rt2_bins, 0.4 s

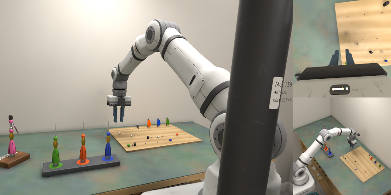R 726 107 105, 0 0 -100, 9 -100 0, 21. Base. Camera -245 342 376, 92 -36 -15, -35 -93 6

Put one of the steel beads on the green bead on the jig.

0 162 114 87 128 129 128 205 128 128 128
